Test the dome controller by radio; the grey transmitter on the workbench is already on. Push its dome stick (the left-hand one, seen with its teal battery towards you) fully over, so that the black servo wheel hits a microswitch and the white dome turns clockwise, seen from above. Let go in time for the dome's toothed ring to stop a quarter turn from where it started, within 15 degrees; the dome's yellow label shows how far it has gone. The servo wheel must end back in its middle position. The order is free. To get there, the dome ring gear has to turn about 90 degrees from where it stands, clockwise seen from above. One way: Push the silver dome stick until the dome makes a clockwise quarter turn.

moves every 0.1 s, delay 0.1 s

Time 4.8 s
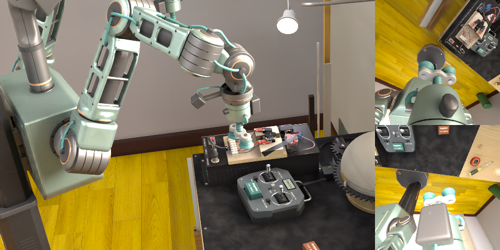C531 R507688542500600500547500411040e452628589 L470672671501600499546499411040e392625679

hold
R502503507500498500500
R505508518500494500500
R509514531500490500500e498503517
R513519541500488500500e498505522
R514521544500487500500
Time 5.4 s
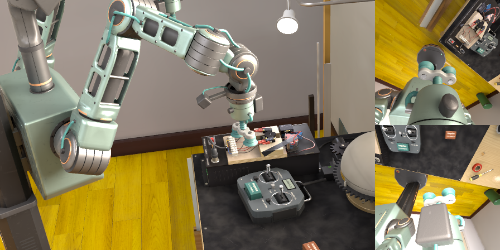C531 R510693551500600500556500417040e452629593 L470672671501600500546499411040e392625679

R514523544500486500500
R514525544500486500500
R513525543500486500500
R513526542501486500500
R513528540501486499500e505513518
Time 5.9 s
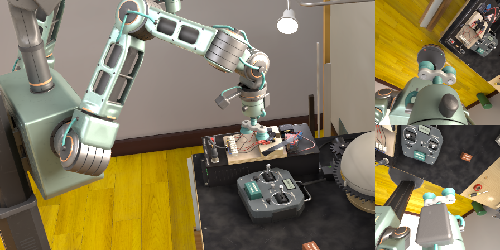C531 R518706576499600500575500434040e454636607 L470672671501600499546499411040e392625679

R513530539500486499500e504512516
R512531539500486500500
R511532538500486500500
R511535537501486500500
R511536535501486500500e510518514
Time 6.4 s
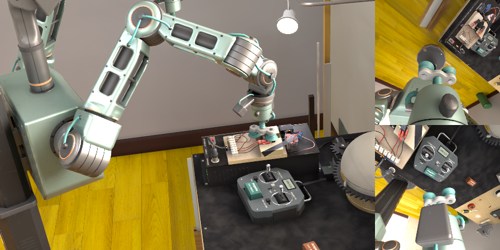C531 R524723597499600500590500457040e458644617 L470672671501600499546499411040e392625679

R510537532500486499500e509512506
R508537528500487499500e508508501
R507532522500489499500e509507498
R505525517500491500500e509506497
R503518511500494500500e506505499
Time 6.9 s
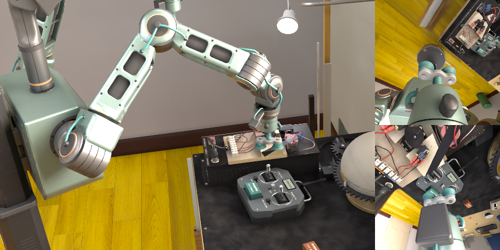C531 R529742613500600500598500479040e463651620 L470672671501600499546499411040e392625679

R502512506501496499500 L500500500
R501506504
R500502502500499500500
hold
R500500500
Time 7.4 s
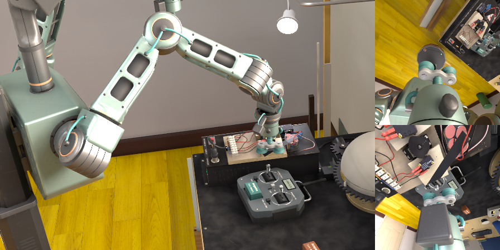C531 R530747616500600500599500484040e466653620 L470672671501600499546499411040e392625679

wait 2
R502505497
R505514493
R508521490
R509525489
R507524490
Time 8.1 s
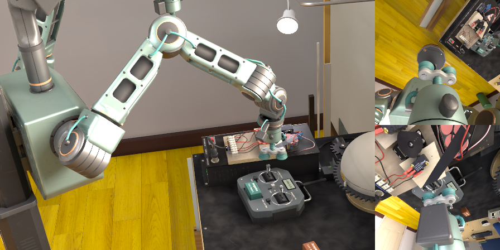C531 R532752613500600500599500484040e469656620 L470672671501600499546499411040e392625679

R504521492
R503518490
R505518484
R505515482
R504510486
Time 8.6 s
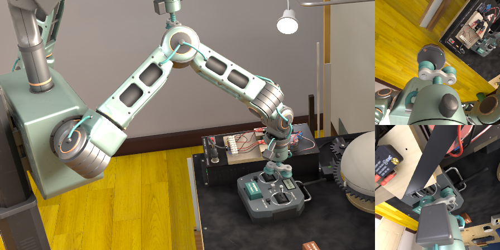C531 R535763607500600500599500484040e476663618 L470672671501600499546499411040e392625679

R502506490
R501505493
hold
hold
R501504494
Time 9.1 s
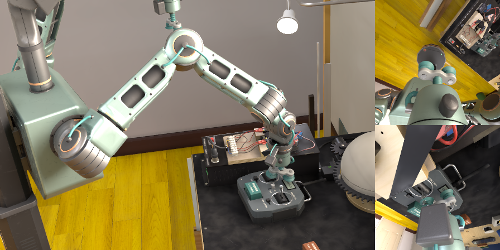C531 R536765605499600500599501484040e478664616 L469672671501600499546499411040e392625679

hold
hold
R501504495
R500503499
R499501503
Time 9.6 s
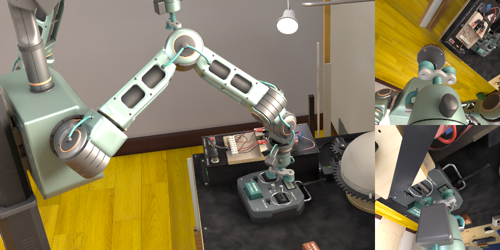C531 R536765604499600500599501484040e478665616 L470672671501600499546499411040e392625679

R497496508
R496489513
R495481513
R495475511
R497479507
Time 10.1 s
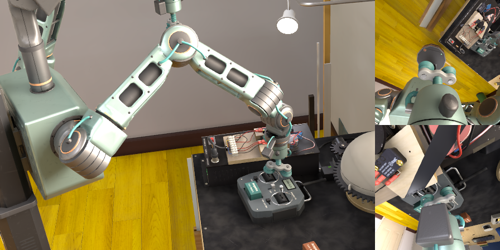C531 R534760609500600500599500484040e474661619 L470672671500600499546499411040e392625679

hold
hold
R501500501
R500500500
R499493499
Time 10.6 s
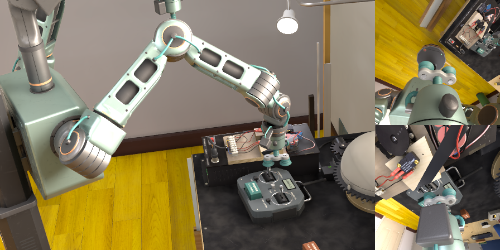C531 R534755611500600500599500484040e471658619 L470672671500600499546499411040e392625679

R498482499
R495471499
R490464498
R484462497
R479464495
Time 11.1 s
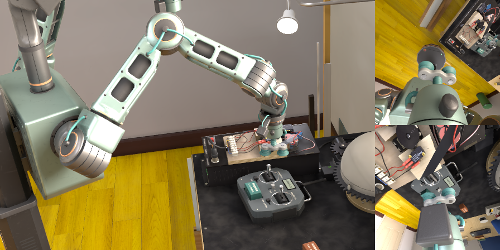C531 R531743611500600500599500484040e466651617 L470672671500600499546499411040e392625679

R478471494e475477496
R482480496e479480492
R488489497e487486493
Re495494497
hold
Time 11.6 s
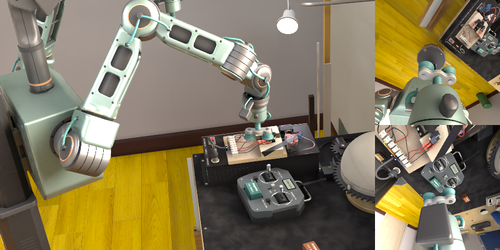C531 R521730608500600500599500484040e454640615 L470672671501600499546499411040e392625679

hold
hold
hold
R500499500
hold
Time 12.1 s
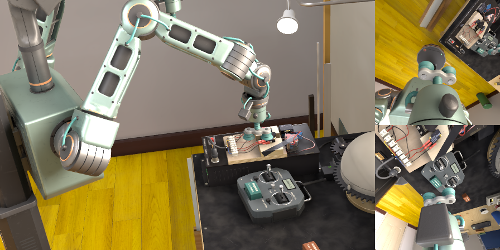C531 R521730608500600500599500484040e454640615 L470672671501600499546499411040e392625679

hold
hold
hold
hold
hold
